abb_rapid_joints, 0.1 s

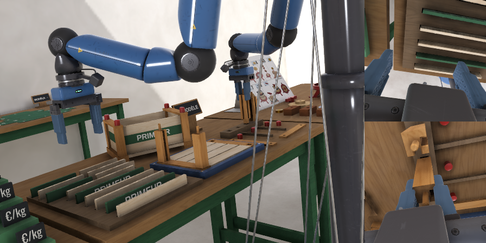R joints 27 20 73 0 -93 62, 508 -436 125, 0 0 -100, -100 -1 0, 27. L joints 30 4 106 0 -110 -30, 403 405 190, 0 0 -100, 0 -100 0, 94. Torso joints 845. Base. Camera -489 939 383, 69 -70 -19, -72 -68 -13
T_ROB_R: MoveAbsJ [27.4,20.4,72.6,0.1,-92.9,62.2], vmax, fine, tool0;
T_ROB_R: g_MoveTo 27.0;
T_ROB_L: MoveAbsJ [30.3,4.3,106.1,0.0,-110.4,-30.3], vmax, fine, tool0;
T_ROB_L: g_MoveTo 94.0;
Set_torso [845.0];
Set_base [0.0,0.0,0.0];

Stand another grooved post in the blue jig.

T_ROB_R: MoveAbsJ [26.8,19.2,76.9,0.1,-96.0,62.8], vmax, fine, tool0;
T_ROB_R: g_MoveTo 1.1;
